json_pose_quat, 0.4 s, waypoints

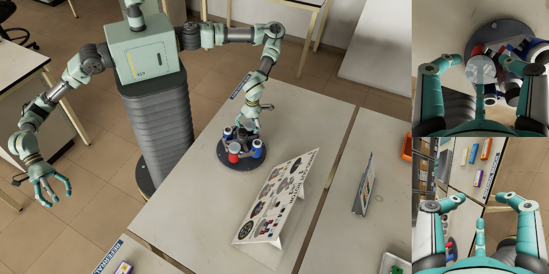R 505 -469 231, 78 25 -58, -55 -18 -82, 63, tips 0 -39 147, 35 20 147, -35 20 147. L 352 388 121, 0 0 -100, 99 16 1, 77, tips 0 46 147, 40 -23 147, -41 -24 147. Base. Camera 1154 -73 1159, -61 18 -78, 33 94 -4
{"right": {"position": [0.505, -0.469, 0.231], "rotation": [0.372, -0.718, 0.522, -0.271], "gripper": 0.063, "thumb": [0.000, -0.039, 0.147], "index": [0.035, 0.020, 0.147], "middle": [-0.035, 0.020, 0.147]}, "left": {"position": [0.352, 0.388, 0.121], "rotation": [0.001, 0.648, 0.762, 0.003], "gripper": 0.077, "thumb": [0.000, 0.046, 0.147], "index": [0.040, -0.023, 0.147], "middle": [-0.041, -0.024, 0.147]}, "base": [0.000, 0.000, 0.000]}

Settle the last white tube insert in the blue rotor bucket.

{"right": {"position": [0.504, -0.469, 0.231], "gripper": 0.064, "thumb": [0.000, -0.039, 0.146], "index": [0.035, 0.019, 0.147], "middle": [-0.034, 0.020, 0.147]}, "left": {"position": [0.368, 0.386, 0.190], "rotation": [0.000, 0.553, 0.833, 0.002], "gripper": 0.060, "thumb": [0.000, 0.037, 0.147], "index": [0.032, -0.019, 0.147], "middle": [-0.033, -0.019, 0.147]}}
